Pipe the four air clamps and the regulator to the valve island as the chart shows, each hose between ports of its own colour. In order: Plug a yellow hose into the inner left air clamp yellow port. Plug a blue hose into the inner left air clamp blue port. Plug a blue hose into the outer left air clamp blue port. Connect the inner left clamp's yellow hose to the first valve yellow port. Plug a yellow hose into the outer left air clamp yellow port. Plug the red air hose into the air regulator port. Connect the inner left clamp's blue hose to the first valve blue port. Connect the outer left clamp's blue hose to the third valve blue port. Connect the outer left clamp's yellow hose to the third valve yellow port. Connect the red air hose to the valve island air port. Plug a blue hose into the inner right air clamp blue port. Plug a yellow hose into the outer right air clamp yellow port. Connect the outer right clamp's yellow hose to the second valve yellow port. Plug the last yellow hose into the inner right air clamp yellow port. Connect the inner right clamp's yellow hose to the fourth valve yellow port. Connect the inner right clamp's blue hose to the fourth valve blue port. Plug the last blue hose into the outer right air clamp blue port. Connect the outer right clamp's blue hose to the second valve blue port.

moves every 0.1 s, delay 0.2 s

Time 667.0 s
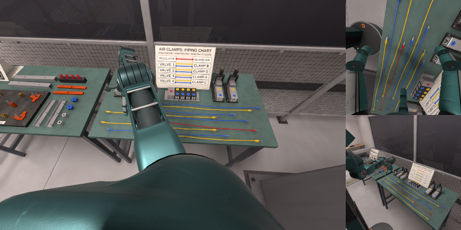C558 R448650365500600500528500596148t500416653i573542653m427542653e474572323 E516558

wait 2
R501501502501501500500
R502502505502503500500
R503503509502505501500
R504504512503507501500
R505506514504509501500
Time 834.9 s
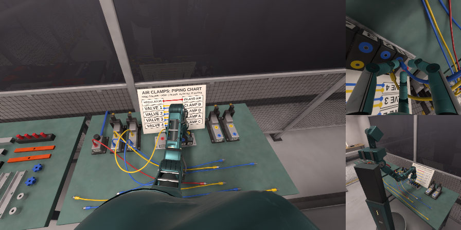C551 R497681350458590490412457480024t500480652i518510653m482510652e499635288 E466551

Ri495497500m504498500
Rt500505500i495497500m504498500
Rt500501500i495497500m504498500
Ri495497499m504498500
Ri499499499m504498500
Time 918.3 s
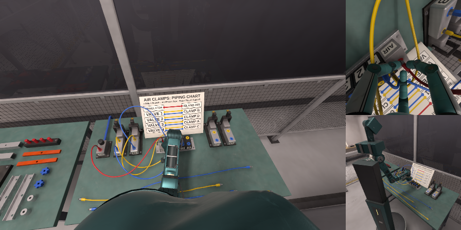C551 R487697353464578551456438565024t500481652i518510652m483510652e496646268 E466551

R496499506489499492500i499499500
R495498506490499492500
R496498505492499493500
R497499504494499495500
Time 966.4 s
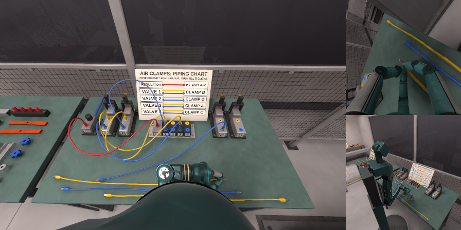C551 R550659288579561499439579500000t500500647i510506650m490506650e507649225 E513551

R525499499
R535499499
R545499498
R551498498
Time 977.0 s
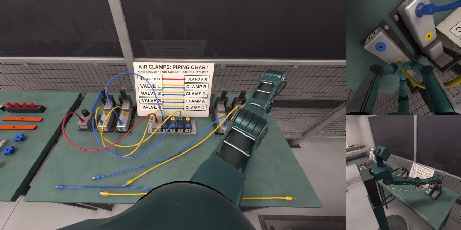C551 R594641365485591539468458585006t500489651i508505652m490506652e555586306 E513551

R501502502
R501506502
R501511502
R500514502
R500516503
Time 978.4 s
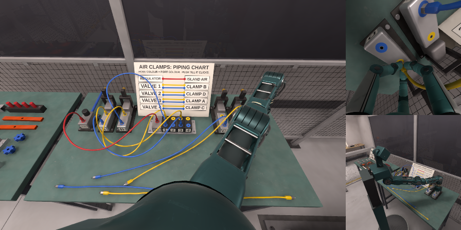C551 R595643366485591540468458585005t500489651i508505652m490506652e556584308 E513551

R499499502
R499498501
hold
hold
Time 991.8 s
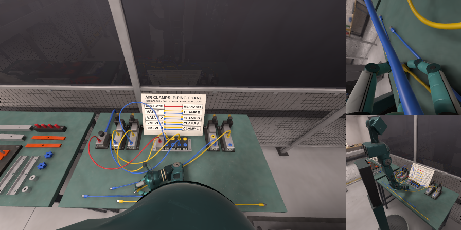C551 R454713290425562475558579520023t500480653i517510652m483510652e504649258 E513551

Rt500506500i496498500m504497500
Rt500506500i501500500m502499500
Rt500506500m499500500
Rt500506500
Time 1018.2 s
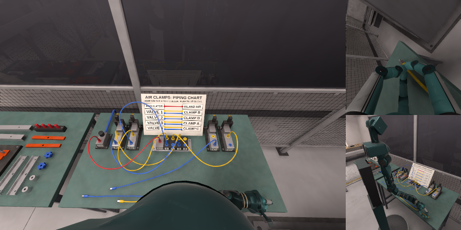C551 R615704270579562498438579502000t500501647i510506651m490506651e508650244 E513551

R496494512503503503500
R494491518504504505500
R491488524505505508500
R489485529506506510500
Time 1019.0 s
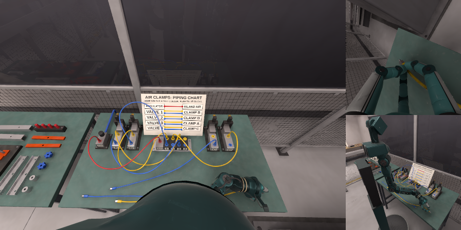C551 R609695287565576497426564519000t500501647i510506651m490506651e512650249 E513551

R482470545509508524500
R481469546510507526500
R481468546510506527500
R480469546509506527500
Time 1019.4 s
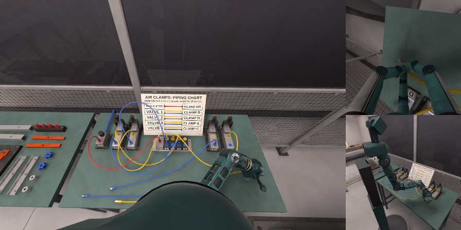C551 R601684306538593503413534535000t500501647i510506651m490506651e522645263 E513551

R480471547509506526500
R480473548510506526500
R480476548510506526500
R480479549510505525500
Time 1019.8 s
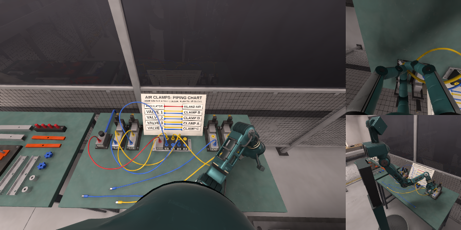C551 R591671327501599515410494544000t500501647i510506651m490506651e536634280 E513551

R479482550509506524500
R478484549509507524500
R479486544509507522500
R482488536507506519500
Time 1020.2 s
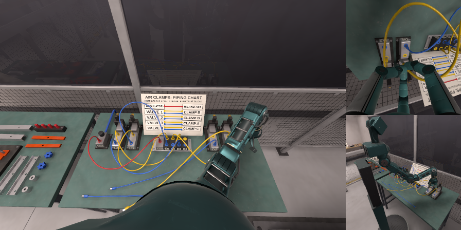C551 R580662349468590530423457547000t500501647i510506651m490506651e545620292 E513551

R488492526505505514500
R493495517504504509500
R497498508
hold
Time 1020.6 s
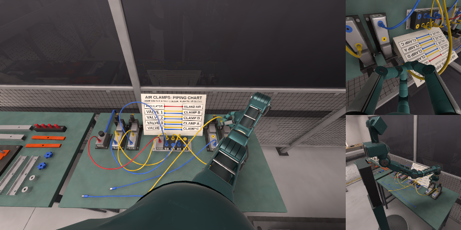C551 R572657364449575541440434546000t500501647i510506651m490506651e549610298 E513551

R501500499500501500500
hold
hold
R500502500
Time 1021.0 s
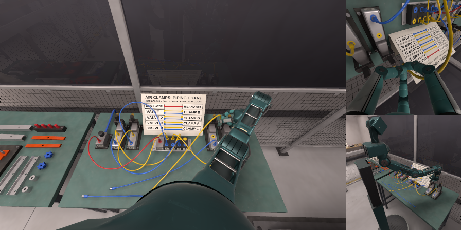C551 R572657365449575542441434546000t500501647i510506651m490506651e550610298 E513551

R500506500e500506501
R500513500e500513501
R500519500e500519500
R500524500e500520500
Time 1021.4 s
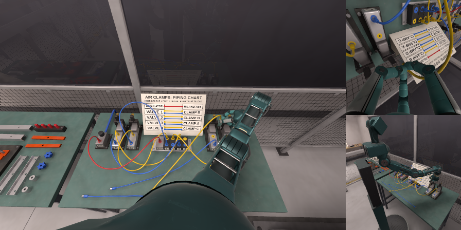C551 R572657365449575542441434546000t500501647i510506651m490506651e550611298 E513551

R500525500e500520500
R500521500e500519500
R500518500e500519500
R500518500e500519500
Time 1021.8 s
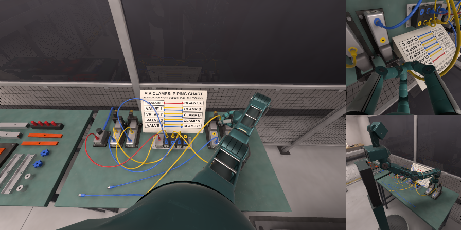C551 R572659365448575542441434546000t500501647i510506651m490506651e549611298 E513551

R500520500e500520500
R500520500e500520500
R500519500e500520500
R500520500e500520500
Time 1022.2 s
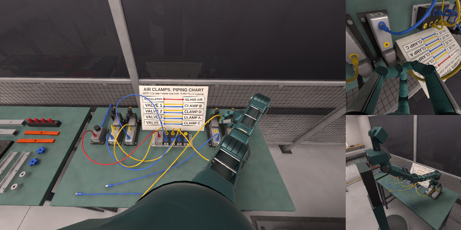C551 R572659365449575542441434546000t500501647i510506651m490506651e549611298 E513551

R500520500e500520500
R500519500e500520500
R500518500e500520500
R500516500e500520500
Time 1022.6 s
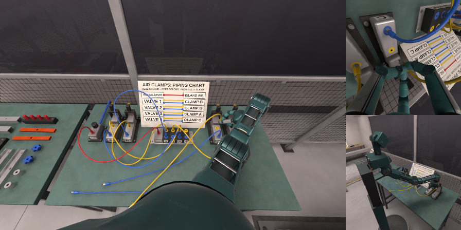C551 R572659365449575542441434546000t500501647i510506651m490506651e549610298 E513551

R500510500e500516501
hold
hold
hold
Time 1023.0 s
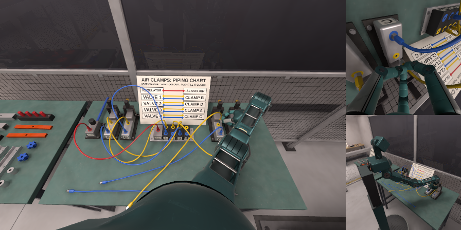C551 R572657365449575542441434547000t500501647i510506651m490506651e550610298 E513551

R499501499
hold
R500501500
hold
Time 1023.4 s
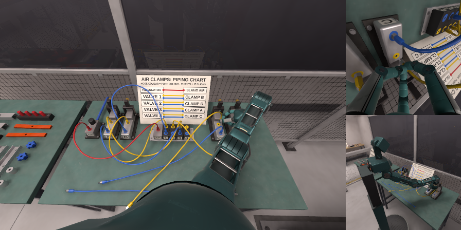C551 R572657365449575542441434546000t500501647i510506651m490506651e550610298 E513551

hold
hold
R500502500500500501500
R500505500501500502500
R501507499502500503500
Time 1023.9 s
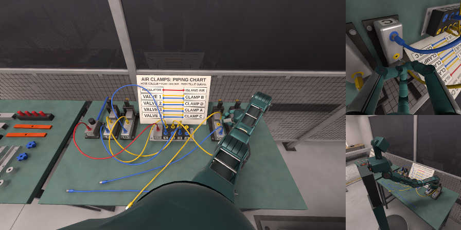C551 R572657365448575542442434546000t500501647i510506651m490506651e550610298 E513551

R501509499502500503500
R500509499
R500508500500500501500
R500507500
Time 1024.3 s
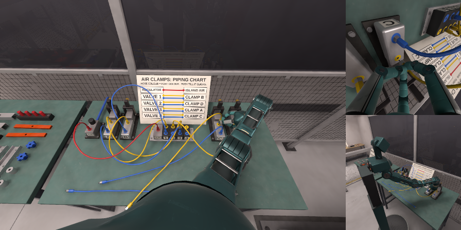C551 R572660364446572544444430545000t500501647i510506651m490506651e551610297 E513551

R500508500
R500509500
hold
R499507501
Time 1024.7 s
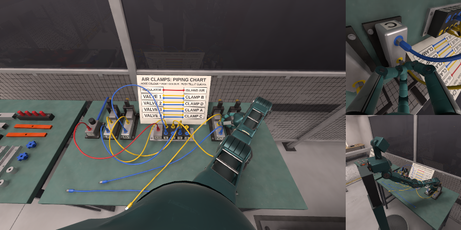C551 R573662365445571544445430544000t500501647i510506651m490506651e551610298 E513551

R499507501499500500500
Rt500519485
hold
hold
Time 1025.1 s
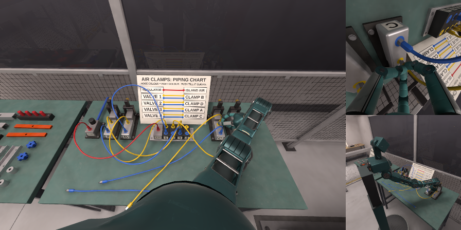C551 R573662365445571545445429544000t500501647i510506651m490506651e551610298 E513551

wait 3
R499504500t500516487i468481471m532481471
R499501500t500502496i482489486m519489486
R499500501497500498500t500485504i500500498m500500498
R497499502496500495500t500479506i507504501m493504501
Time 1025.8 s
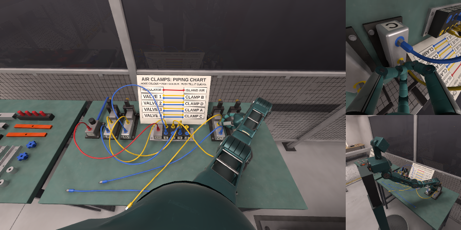C551 R572662364445571544445430545000t500500647i510506651m490506651e551610297 E513551

R495498503493500491500t500482506i508505502m491505502
R494497504491500489500i508505502m491505502
R494496505490500488500i504502501m496502501
R494497505490500488500i501500500
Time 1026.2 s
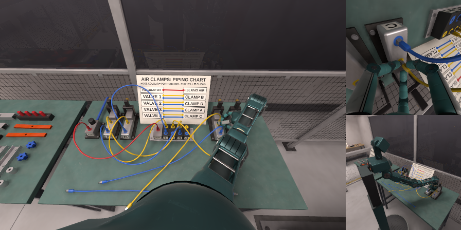C551 R571661365456582536436443552024t500480652i518510652m482511652e547610300 E513551

R496497504492500490500m501499500
R498498502495500493500
hold
R499500500
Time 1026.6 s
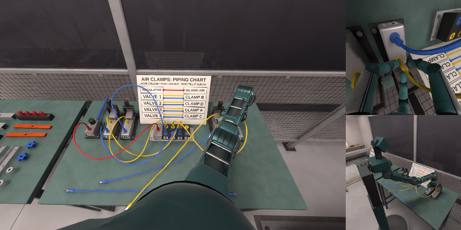C551 R570661366467590527430457557025t500480653i518510652m482510652e542608305 E513551

hold
hold
hold
hold
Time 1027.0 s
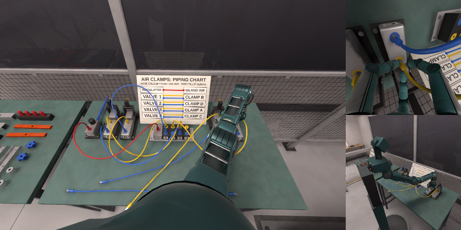C551 R569661366467590527430457557024t500480653i518510652m482510652e542608305 E513551

hold
hold
hold
hold
R500500500499500500500t500505500i496498500m504498500
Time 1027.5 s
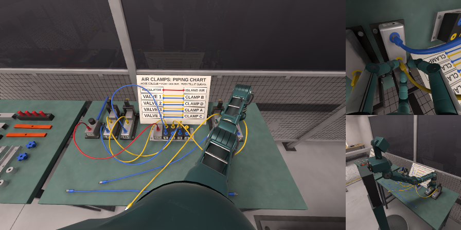C551 R569661366467590527430457557024t500480653i518510652m482510652e542608305 E513551

R499500500
Rt500505500i496498500m504497500
Rt500505500i496498500m505497500
Rt500503500i496498500
Rt500500499i496498500m505497500
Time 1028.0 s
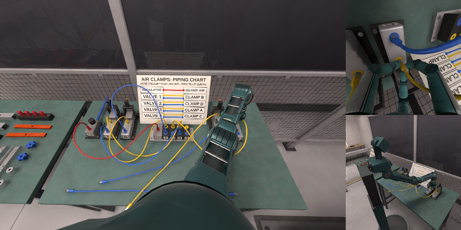C551 R569661366467591526430458557014t500485653i514508652m487508653e542607305 E513551

Rt500499499i496497500m501500499
Rt500513494i487492492m514492491
R500501500t500525486i473484479m528484478
Rt500528483i469482473m532482473
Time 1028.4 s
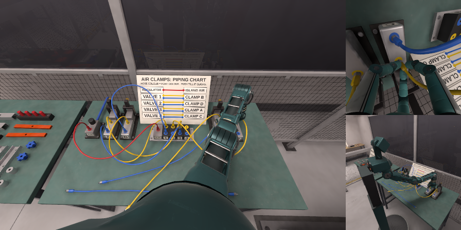C551 R569661366467591526430458557012t500485652i512507653m488507653e542607305 E513551

Rt500524485i472484476m530483476
Rt500526483i469482472m533481472
Rt500529481i466481469m535480468
Rt500530479i465480467m537479466
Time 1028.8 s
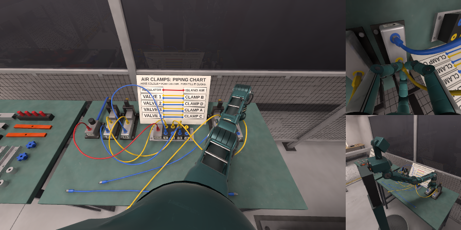C551 R569661366467591526430458558006t500489651i510506652m490506652e542607305 E513551

R499500501
R499502501
R499505501
R498510501
R498514502
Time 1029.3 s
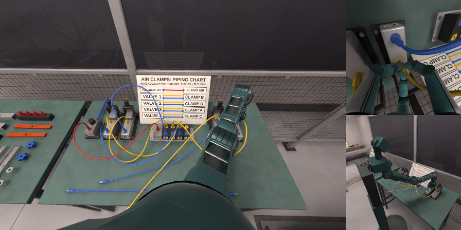C551 R570661367467591526430458557006t500490651i510506651m490506651e542607306 E513551

R497516502
R497516502
hold
hold
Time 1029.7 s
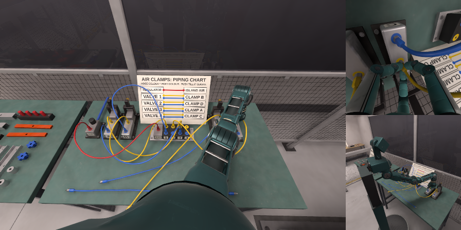C551 R570663368468591527430458557006t500490651i510506651m490506651e542607307 E513551

hold
R497510502
R497508502
R498505501
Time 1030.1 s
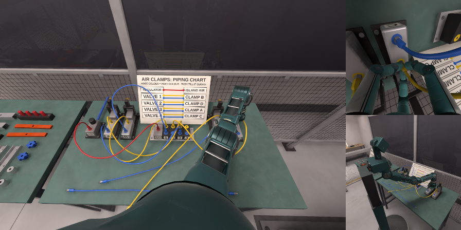C551 R570663367468591527430458557006t500490651i510506651m490506651e542607306 E513551

R498501501
R498499501
R498498501
hold
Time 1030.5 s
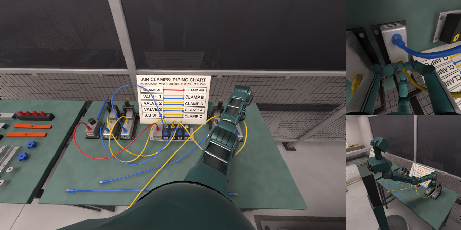C551 R570662366467591526430458558006t500490651i510506651m490506652e542608305 E513551

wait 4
Rt500516491i480488486m521488486
Rt500499500i499500500m501500500
R499496501i501500500m499500500
R500492500t500499500i501501500m499501500
R501485498502499499500t500500499i501501499m499501499
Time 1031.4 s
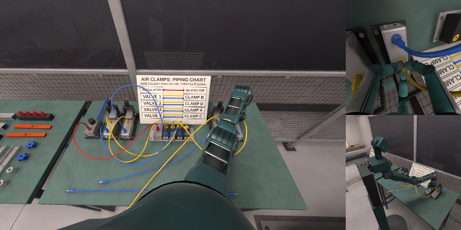C551 R569662366467591526430458558010t500487652i511506652m489507653e542607305 E513551

R503480496504498497500t500499499i502501499m498501499
R506476494507497494500t500494500i506503500m494503500
R508470492511496490500i506503501
R510467489513496487500t500495501m495503501
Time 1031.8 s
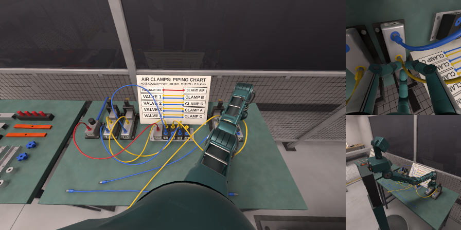C551 R571654365471591531426458553014t500485651i513508651m487508652e541611302 E513551

R513464487513495486500t500497501
R515463486511495486500
R516465486510496487500i501501500
R513473489507497490500
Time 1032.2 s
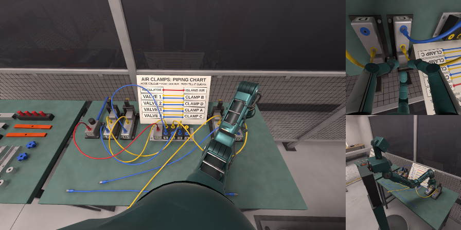C551 R577638360487588546415466540024t500479652i517510652m482510652e540620296 E513551

R509482493504498493500
R504491497
hold
hold
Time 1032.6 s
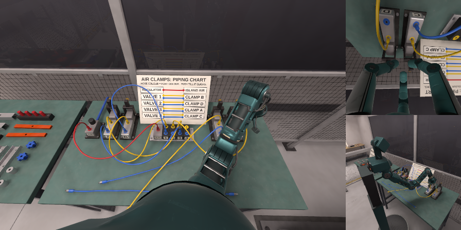C551 R581630357495585552410473535025t500479652i518510652m482510652e541621294 E513551

hold
R500499500
R500494500e499494500
R500487500e499487499
R500480500e499481499
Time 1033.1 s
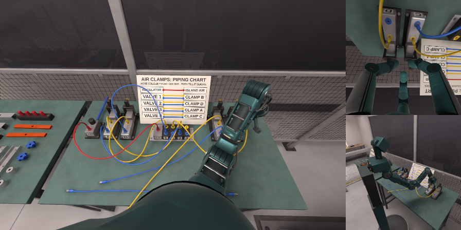C551 R581629357495585552411473536025t500479652i518511652m482510652e541621294 E513551

R499476500e500478501
R500474500e501477502
R500477500e500479501
R500480500e500480500
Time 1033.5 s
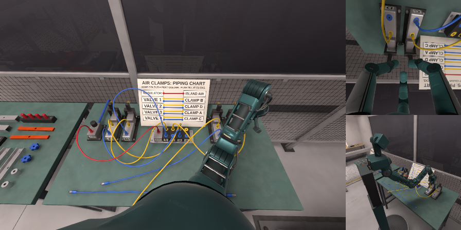C551 R581628357495585552411473536025t500479652i518511652m482510652e541620295 E513551

R500480500e499481499
R500480500e499480499
R500479500e500479500
R500479500e500480500
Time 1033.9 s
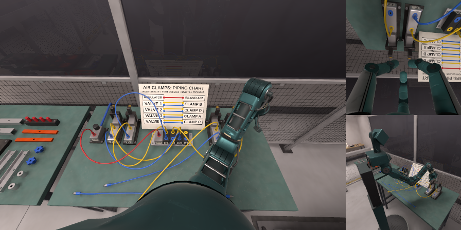C551 R581628357495585552411473536025t500479652i518511652m482510652e541620295 E513551

R500480500e500481500
R500480500e499481500
R500481500e499481499
R500482500e499481499
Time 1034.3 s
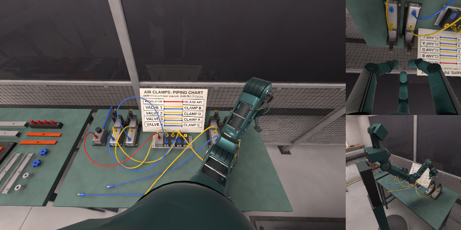C551 R581628357495585552411473536025t500479652i518511652m482510652e541619295 E513551

R500486500e498483497
R500492500e498490498
hold
hold
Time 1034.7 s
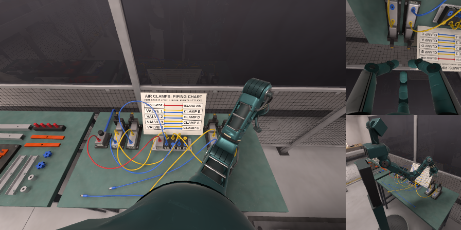C551 R581630357495585552410473535025t500479652i518511652m482510652e541621294 E513551

hold
hold
hold
R494502497500497499500
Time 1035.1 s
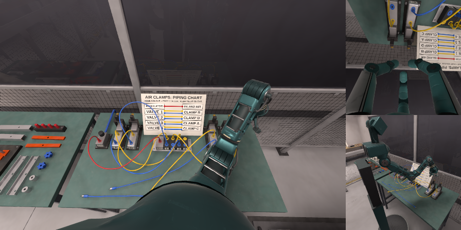C551 R581630357495585552411473536025t500479652i518511652m482510652e541621294 E513551

R487506494498493497500
R478512489496487495500
R469516484495482493500
R460521480494477491500
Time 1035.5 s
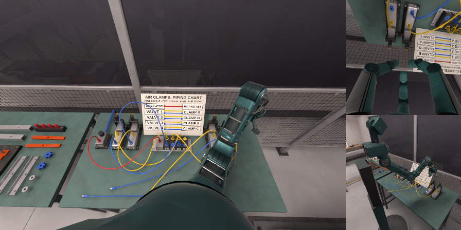C551 R574633353493588548405479523025t500479652i518511652m482510652e537625292 E513551

R455523477493474490500
R453524475492473490500
R452524475492473491500
R453524475492473491500
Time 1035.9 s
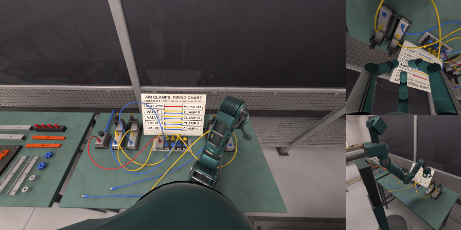C551 R557642344490593536401493492026t500479652i518511652m482510652e525637283 E513551

R453524475492474491500
R453524474493473491500
R453524473493473491500
R453523472493473491500
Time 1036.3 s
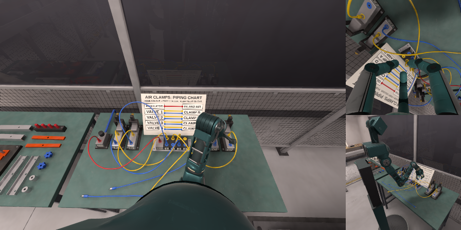C551 R534654331493598520414505449026t500479652i518511652m482510652e512645269 E513551

R453524472493473491500
R454524472494472492500
R455524471495472492500
R455523470495471493500
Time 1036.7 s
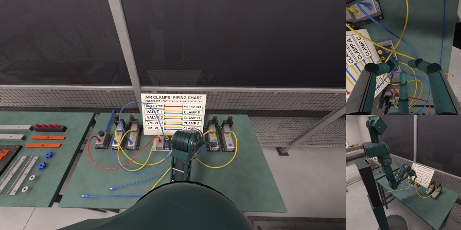C551 R517663321501600510439508421026t500479652i518511652m482510652e504650251 E513551

R455523469495470493500
R456522468496469494500
R457521466497469495500
R458520465498469496500
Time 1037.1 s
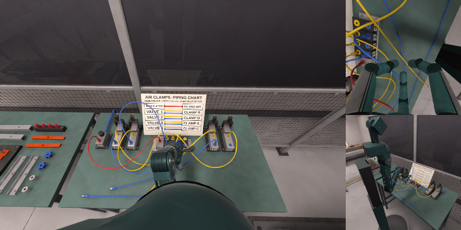C551 R497673307510599505480507402026t500479652i518511652m482510652e507650233 E513551

R460519464498468498500
R461517464498467499500
R462515464499467500500
R463514464499467501500
